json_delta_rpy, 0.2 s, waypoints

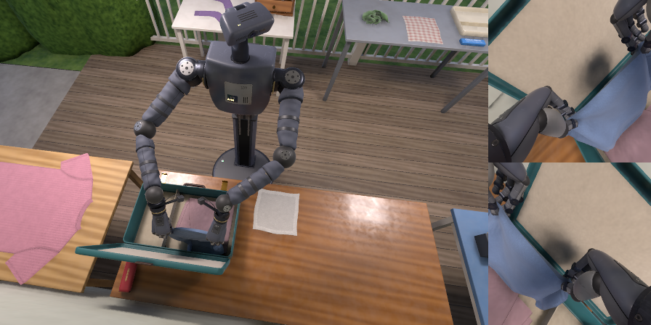R 703 -232 247, 2 1 -100, 96 27 3, 0, tips 16 35 125, 21 51 126, 2 47 125, -12 47 122, -28 49 110. L 699 -23 247, 3 -1 -100, -97 22 -3, 0, tips 16 -36 125, 22 -51 126, 6 -51 127, -13 -48 122, -28 -49 109. Base. Camera 894 141 1392, -46 -7 -88, -15 99 0

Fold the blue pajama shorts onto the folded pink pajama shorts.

{"right": {"position": {"x": 0.2, "y": -1.6, "z": 0.6}, "rotation": {"roll": -0.1, "pitch": -0.1, "yaw": 0.0}, "thumb": {"thumb_x": 3.8, "thumb_y": 37.0, "thumb_z": -18.6}, "index": {"index_x": -3.3, "index_y": -22.9, "index_z": -11.3}, "middle": {"middle_x": 3.2, "middle_y": -10.3, "middle_z": -6.1}, "ring": {"ring_x": 0.0, "ring_y": 0.8, "ring_z": 0.0}, "little": {"little_x": 0.2, "little_y": 0.4, "little_z": 0.0}}, "left": {"position": {"x": 0.1, "y": 1.4, "z": 0.5}, "rotation": {"roll": 0.1, "pitch": 0.0, "yaw": 0.0}, "thumb": {"thumb_x": 3.9, "thumb_y": -38.3, "thumb_z": -19.2}, "index": {"index_x": -3.5, "index_y": 22.8, "index_z": -11.1}, "middle": {"middle_x": -0.8, "middle_y": 13.4, "middle_z": -7.5}, "ring": {"ring_x": 0.1, "ring_y": -0.2, "ring_z": -0.5}, "little": {"little_x": 0.2, "little_y": -0.1, "little_z": 0.0}}}
